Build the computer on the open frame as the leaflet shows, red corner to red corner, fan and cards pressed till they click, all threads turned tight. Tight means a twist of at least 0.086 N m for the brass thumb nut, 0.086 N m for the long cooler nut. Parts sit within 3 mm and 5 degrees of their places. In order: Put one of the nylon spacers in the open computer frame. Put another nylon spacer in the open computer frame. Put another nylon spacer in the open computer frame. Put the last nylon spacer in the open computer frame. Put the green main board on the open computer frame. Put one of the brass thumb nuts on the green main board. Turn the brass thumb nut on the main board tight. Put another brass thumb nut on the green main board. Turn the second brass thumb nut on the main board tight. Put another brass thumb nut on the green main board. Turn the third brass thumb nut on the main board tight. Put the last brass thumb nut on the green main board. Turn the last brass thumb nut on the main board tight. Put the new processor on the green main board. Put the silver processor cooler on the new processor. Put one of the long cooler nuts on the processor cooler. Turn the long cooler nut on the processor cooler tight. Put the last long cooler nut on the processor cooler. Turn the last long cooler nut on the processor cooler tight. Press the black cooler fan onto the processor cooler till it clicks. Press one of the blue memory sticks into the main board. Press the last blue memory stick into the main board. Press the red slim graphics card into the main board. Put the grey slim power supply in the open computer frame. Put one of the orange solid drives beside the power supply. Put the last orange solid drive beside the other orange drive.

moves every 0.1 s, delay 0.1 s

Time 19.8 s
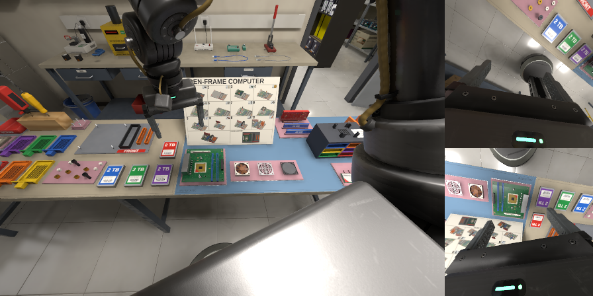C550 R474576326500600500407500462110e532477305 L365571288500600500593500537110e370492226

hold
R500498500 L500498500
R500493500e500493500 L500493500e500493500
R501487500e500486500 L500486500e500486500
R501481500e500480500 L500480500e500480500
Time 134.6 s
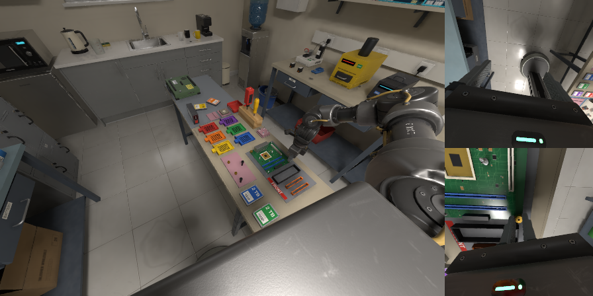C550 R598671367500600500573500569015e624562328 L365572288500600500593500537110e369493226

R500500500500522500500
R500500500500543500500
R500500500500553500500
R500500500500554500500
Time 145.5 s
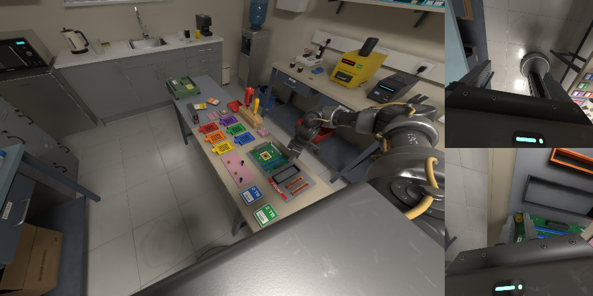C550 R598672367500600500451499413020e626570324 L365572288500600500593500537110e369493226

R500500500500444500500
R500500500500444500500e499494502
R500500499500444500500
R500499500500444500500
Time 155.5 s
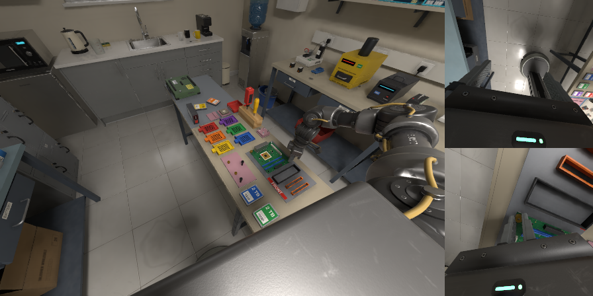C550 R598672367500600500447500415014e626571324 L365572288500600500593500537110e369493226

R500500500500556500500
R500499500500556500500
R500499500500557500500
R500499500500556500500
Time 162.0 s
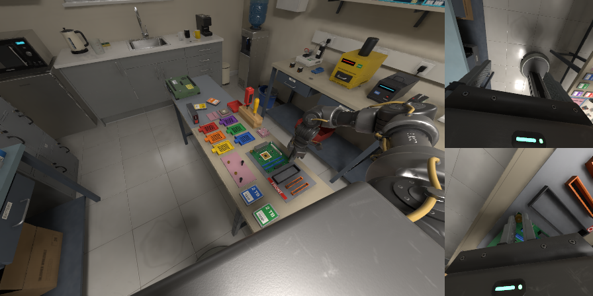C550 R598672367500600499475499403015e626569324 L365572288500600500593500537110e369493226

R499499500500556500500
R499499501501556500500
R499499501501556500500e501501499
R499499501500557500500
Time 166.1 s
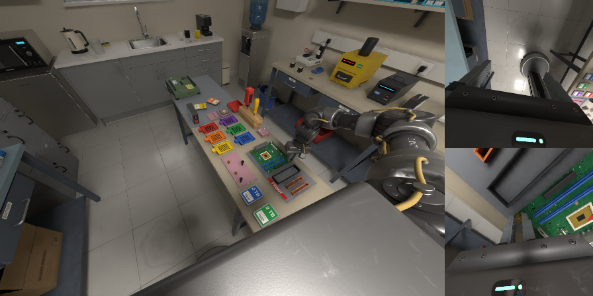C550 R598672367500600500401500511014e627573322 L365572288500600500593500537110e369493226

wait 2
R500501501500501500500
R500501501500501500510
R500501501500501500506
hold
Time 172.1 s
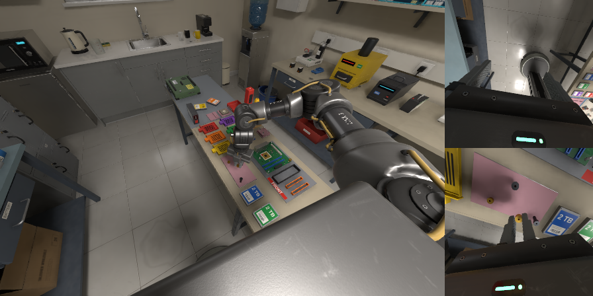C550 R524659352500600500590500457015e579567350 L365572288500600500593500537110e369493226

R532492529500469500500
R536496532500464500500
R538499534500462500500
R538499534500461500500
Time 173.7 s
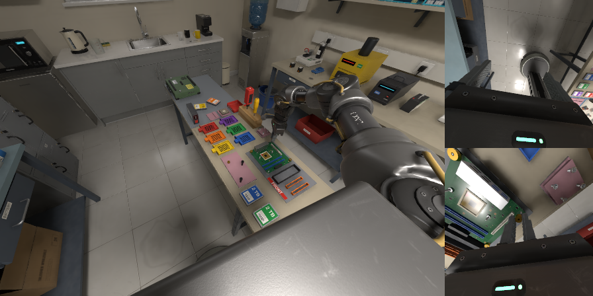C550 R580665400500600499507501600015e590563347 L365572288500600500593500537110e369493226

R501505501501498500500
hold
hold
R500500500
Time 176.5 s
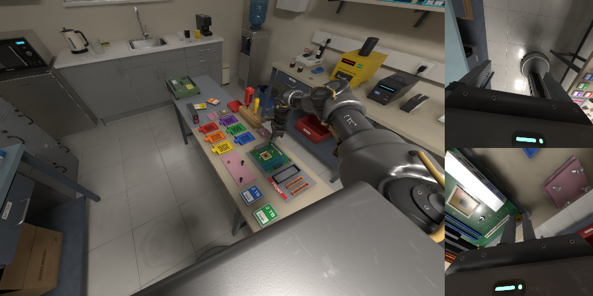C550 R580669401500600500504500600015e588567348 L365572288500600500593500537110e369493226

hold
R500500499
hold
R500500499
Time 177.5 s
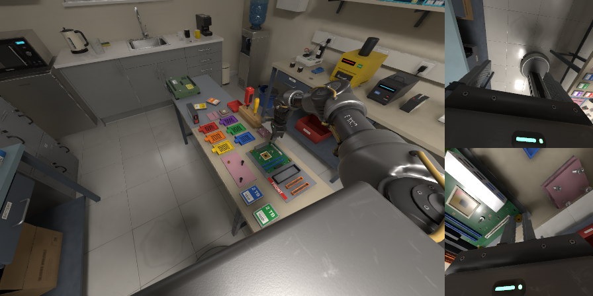C550 R580669401500600500504500600015e588567347 L365572288500600500593500537110e369493226

hold
R501500500
hold
hold
hold
R500500500
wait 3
R500500499
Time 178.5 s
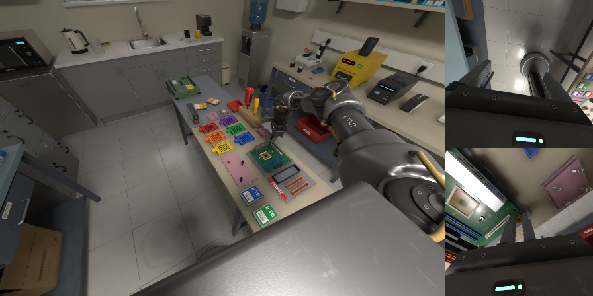C550 R580669401500600500504500600015e588567348 L365572288500600500593500537110e369493226

hold
hold
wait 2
R500502499
R500504499
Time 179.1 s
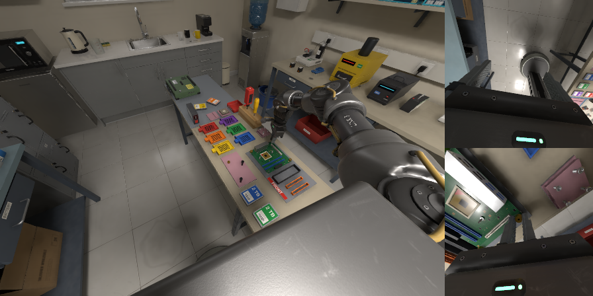C550 R580670401500600500504500600015e588567347 L365572288500600500593500537110e369493226

R500505500
R500504500
R500500500
R500500499
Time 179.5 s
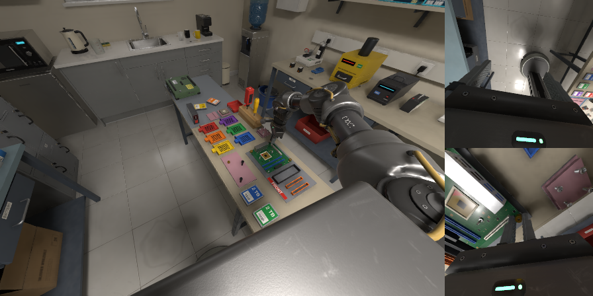C550 R580671401500600501504499600014e587568348 L365572288500600500593500537110e369493226

hold
hold
hold
hold
R500500499500503500500
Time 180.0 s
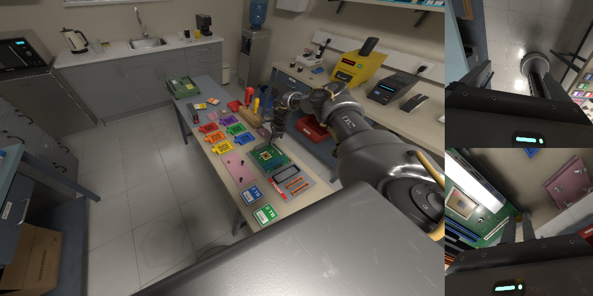C550 R580671401500600500504500600014e587568347 L365572288500600500593500537110e369493226

R500500499499522500500
R500499499499544500500
R499499499500555500500
R499499499500556500500
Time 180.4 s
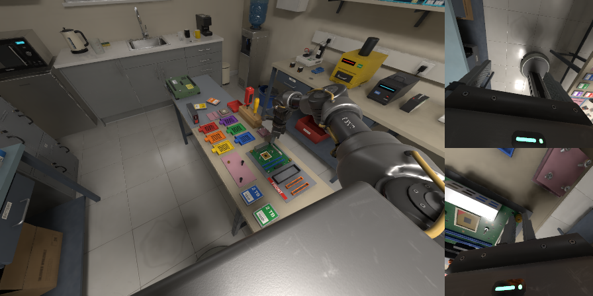C550 R580671401500600500545500589014e587570347 L365572288500600500593500537110e369493226

R499499499500556500500
R499499499500556500500
R499499500500555500500
R499499500500555500500
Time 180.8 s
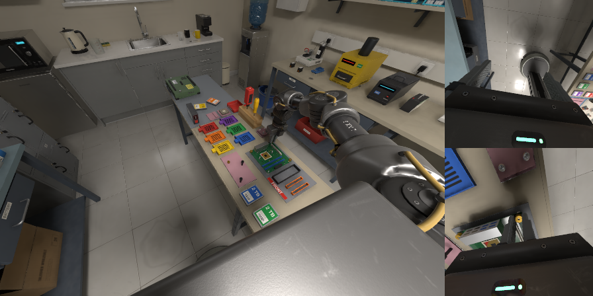C550 R580671401500600500596500527014e587574346 L365572288500600500593500537110e369493226

R499499500501555500500
R499499501501555500500
R499499501500555501500
R499499501500554501500
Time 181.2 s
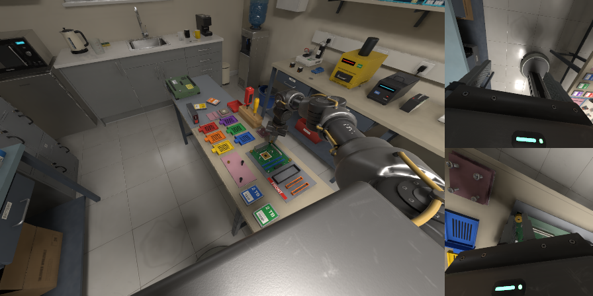C550 R580671401500600500586500448014e586577346 L365572288500600500593500537110e369493226

R499499501500541500500
R500499501500527500500
R500499501501519500500
R500499501501518500500
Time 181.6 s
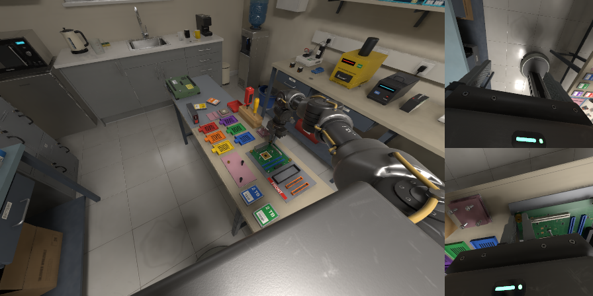C550 R580671401500600500546500411014e585579346 L365572288500600500593500537110e369493226

R500499501500518500500
R500499501500520500500
R500499501500533500500
R500499501500547500500
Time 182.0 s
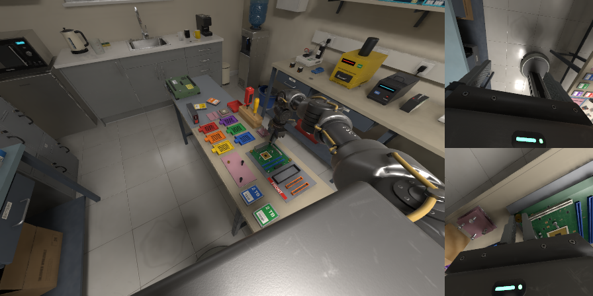C550 R580671401500600500517500402014e585580346 L365572288500600500593500537110e369493226

R500499501500555500500
R500499501501556500500
R501499501501556500500
R501499501500555500500
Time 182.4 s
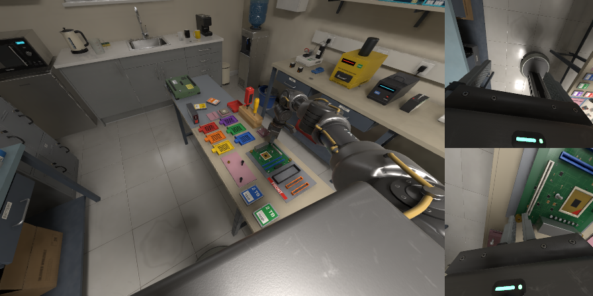C550 R580671401500600500442500419014e584582345 L365572288500600500593500537110e369493226

R501499500500556500500
R501499500500553500500
R501499500500540500500
R501499500500526500500
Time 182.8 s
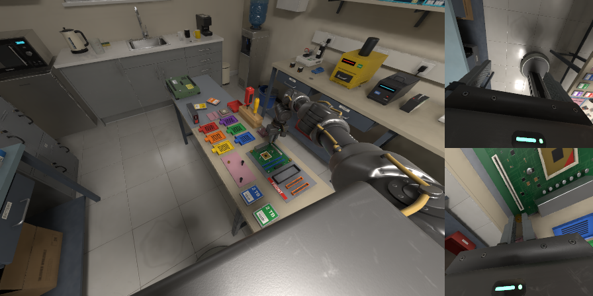C550 R580671401500600500401500484014e584584344 L365572288500600500593500537110e369493226

R501499500500520500500
R501499500500519500500
R501499500500518500500
R501499500500521500500
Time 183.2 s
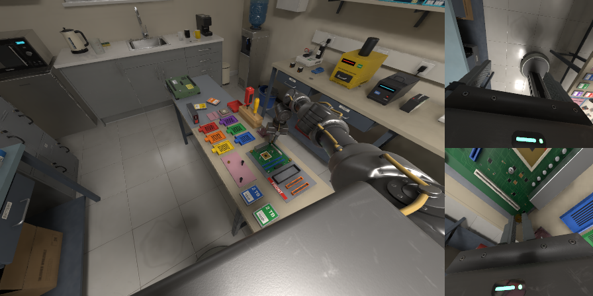C550 R580671401500600500401500514014e584584344 L365572288500600500593500537110e369493226

R501499500500533499500
R501499499500543499500
R501499499500531500500
R501499499500512500500
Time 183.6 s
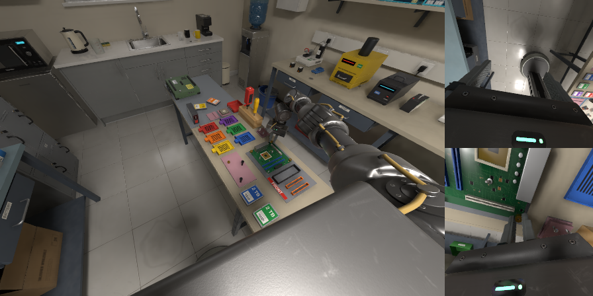C550 R580671401500600500420500560014e584585344 L365572288500600500593500537110e369493226

hold
hold
R500499500500478500510
R499499500500456500506
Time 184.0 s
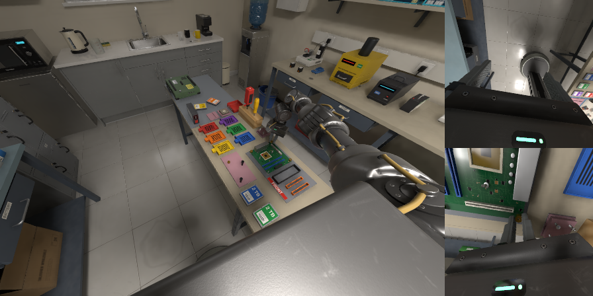C550 R580671401500600500421500561014e585585344 L365572288500600500593500537110e369493226

R499499500500447500500
R500499500500447500500
R500500499500447500500
R500500500500448500500
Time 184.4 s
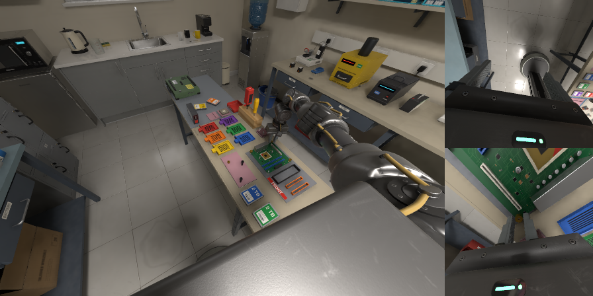C550 R580671401500600500401500488020e584584345 L365572288500600500593500537110e369493226

R500500500500448500500
R499500500500447500500
R500500500500447500500
R500499500500447500500
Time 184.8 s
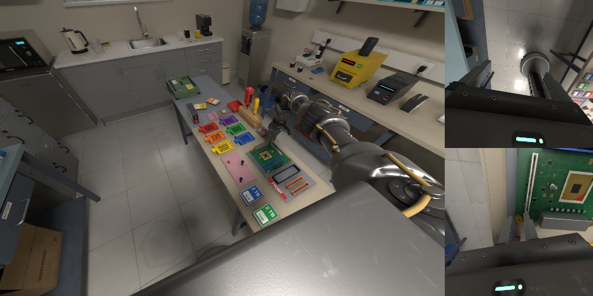C550 R580671401500600500438500422020e584583345 L365572288500600500593500537110e369493226

R500499500500448500500
R500500500500447500500
R500500500500447500500e503493501
R500500500500448500500
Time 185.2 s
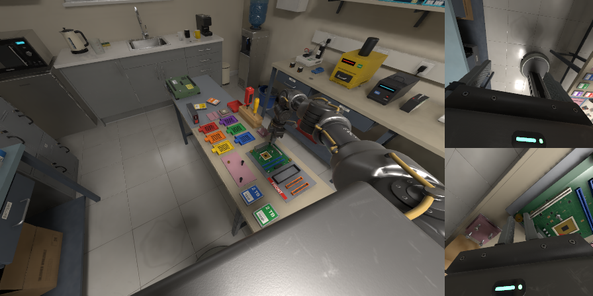C550 R580671401500600500511500401020e584581345 L365572288500600500593500537110e369493226

R500500499500448500500
R500500500500448500500
R501499500500447500500
R500500500500447501500
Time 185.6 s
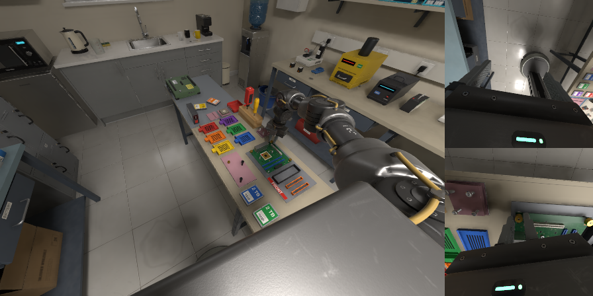C550 R580671401500600500578500437020e586579346 L365572288500600500593500537110e369493226

R500500500500448500500
R500500500500448500500
R500499500500447500500
R500499500500447500500
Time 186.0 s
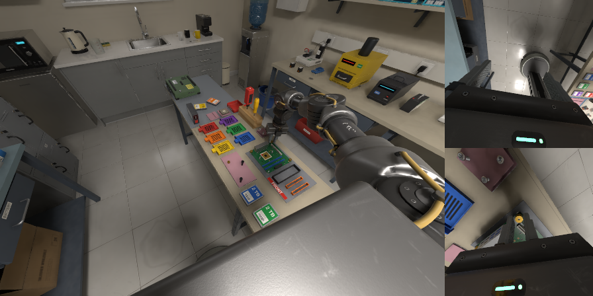C550 R580671401500600500600500510020e586576346 L365572288500600500593500537110e369493226

R500500500500447500500
R500500500500447500500
R500500500500448500500
R500500500500454500490
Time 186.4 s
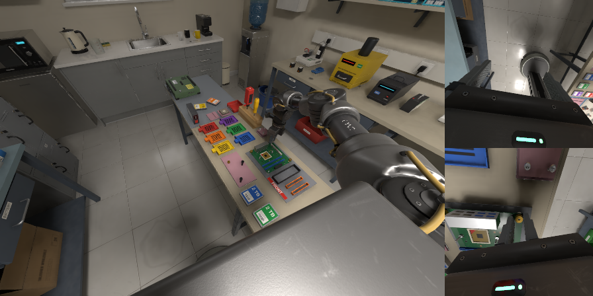C550 R580671401500600500563500578020e587573347 L365572288500600500593500537110e369493226

R500499500500492500500
R500499500500533500500
R501500500500553500500
R500500500500557500500
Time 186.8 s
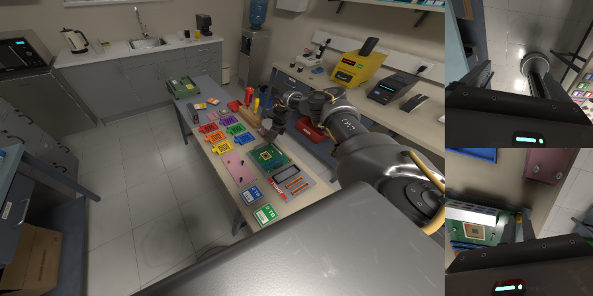C550 R580671401500600500567500574014e587572347 L365572288500600500593500537110e369493226

R500500500500557500500
R500500499500557500495
R500500499501555500500
R500500499500556500500
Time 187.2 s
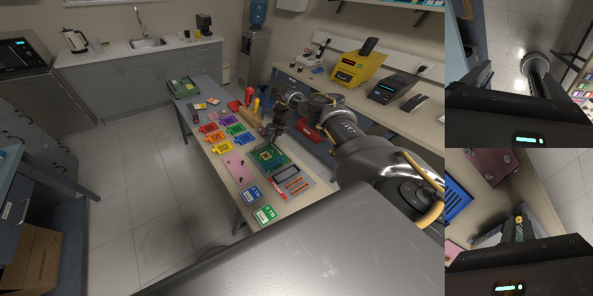C550 R580671401500600500600500500014e586576346 L365572288500600500593500537110e369493226

R500500499500556500500
R499500499500556500500
R499500499500556500500
R499500500500555500500
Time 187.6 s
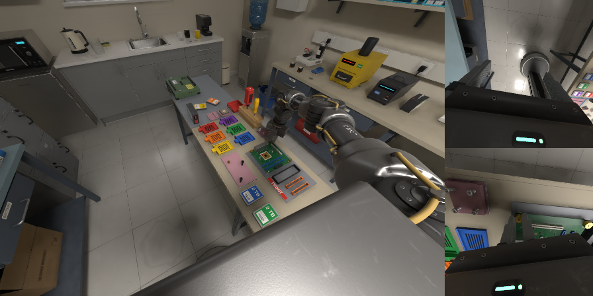C550 R580671401500600500566500425014e586579345 L365572288500600500593500537110e369493226

R499500500500555501500
R499500500500555501500
R499500500500556500500
R499500500500557500500
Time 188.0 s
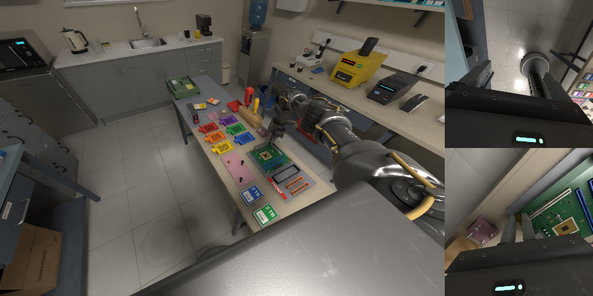C550 R580671401500600500490500400014e585581345 L365572288500600500593500537110e369493226

R499500500500556500500
R499500500500556500500
R499500500501556500500
R499500501501556500500
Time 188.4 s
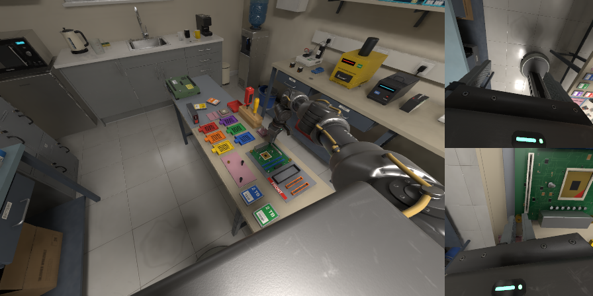C550 R580671401501600500420500441014e584583345 L365572288500600500593500537110e369493226

R499500501500556501500
R500500501500555501500
R500500501501556500500
R500500501501556500500
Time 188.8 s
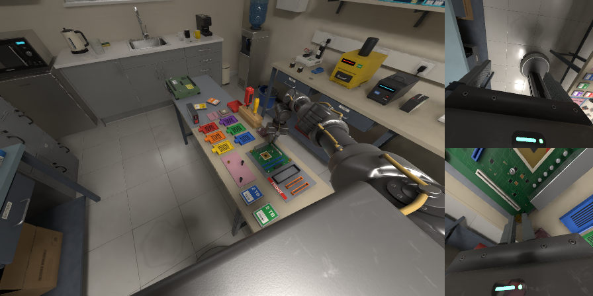C550 R580671401500600500402500519014e584584345 L365572288500600500593500537110e369493226

R500500501500556500500
R500500501500556500500
R500500501501556500500
R500500501501552500500
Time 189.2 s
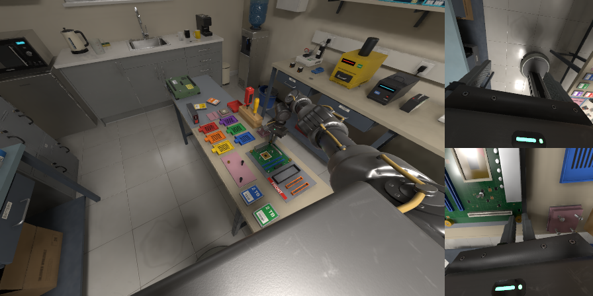C550 R580671401500600499449501586014e584586344 L365572288500600500593500537110e369493226

R500500500500533500500
R500500500500512500500
hold
hold
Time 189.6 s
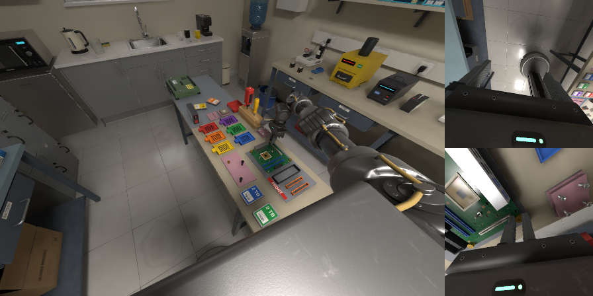C550 R580671401500600500486500599014e585587343 L365572288500600500593500537110e369493226

R500500500500477500510
R501500500500454500507
R501500500500444500500
R500500500500445500500
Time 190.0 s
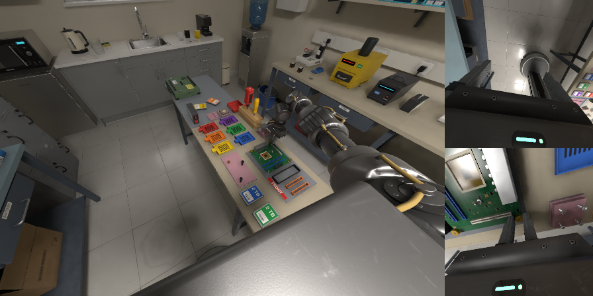C550 R580671401500600500446500584024e585586343 L365572288500600500593500537110e369493226

R500500500500444500500
R500499500500444500500
R500499500500445500500
R500499500500444500500
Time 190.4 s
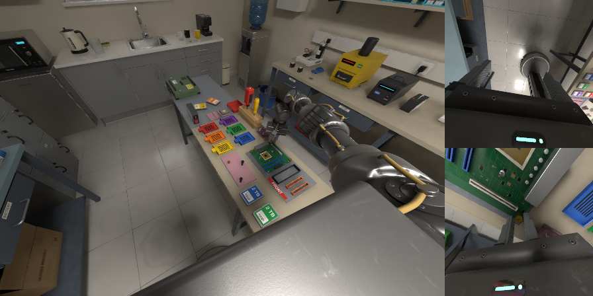C550 R580671401500600500401500517021e585585344 L365572288500600500593500537110e369493226

R500500500500445500500e499493503
R500500500500444500500
R500500500500445500500
R500500500500445500500
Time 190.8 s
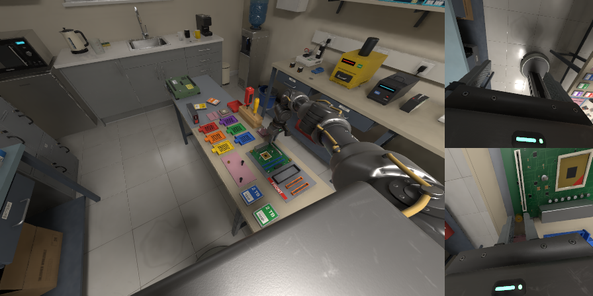C550 R580671401500600500421500439021e585583345 L365572288500600500593500537110e369493226

R500499500500445500500
R500499500500444500500
R500500499500444500500
R500500500500444500500
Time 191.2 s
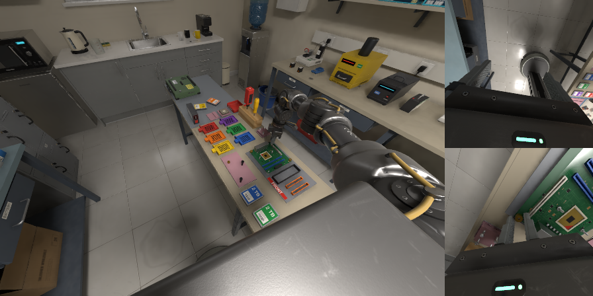C550 R580671401500600500491500400021e585581345 L365572288500600500593500537110e369493226

R500500500500445500500
R500500500500444500500
R500500500500444500500
R500499500500445500500
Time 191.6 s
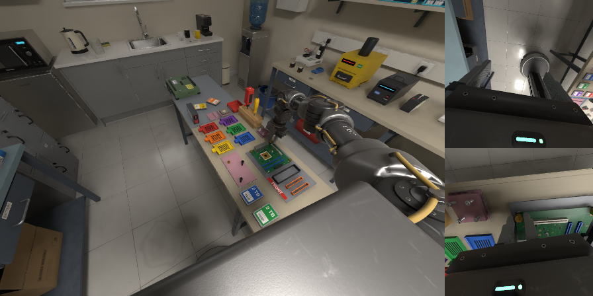C550 R580671401500600500567500425021e585579346 L365572288500600500593500537110e369493226

R500500500500444500500
R500500500500445500500
R500500500500445500500
R500499500500445500500
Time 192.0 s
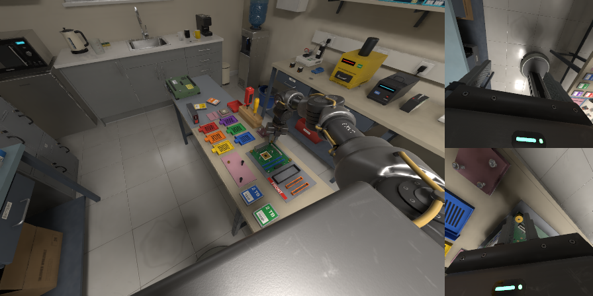C550 R580671401500600499600500498021e586577346 L365572288500600500593500537110e369493226

R500500500500444500500
R500500500500445501500
R500500500500445501500
R500499500500452500489
